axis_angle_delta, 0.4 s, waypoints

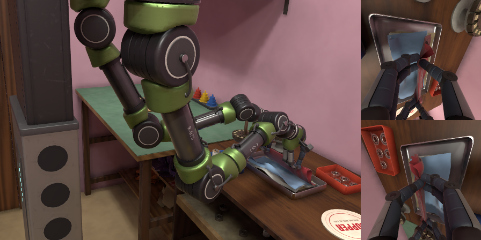R 713 -91 894, 41 0 -91, -91 0 -41, 0, tips 0 -2 144, 12 8 146, -12 10 146. L 712 65 895, 40 0 -91, 91 0 40, 0, tips 0 5 145, 12 -10 146, -12 -11 147. Base. Camera -225 -842 1445, 47 81 -35, 87 -49 6

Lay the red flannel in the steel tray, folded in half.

right position: -2.1 0.1 -1.8; rotation: -0.13 0.99 -0.07 0.2; thumb: 0.0 1.8 -1.1; index: 0.0 -1.5 -0.7; middle: 0.0 -1.4 -0.6
left position: -2.2 0.0 -1.7; rotation: 0.41 0.88 0.22 0.2; thumb: 0.0 -2.0 -1.1; index: 0.0 1.6 -0.6; middle: 0.0 1.9 -0.8
base: 0.0 0.0 0.0
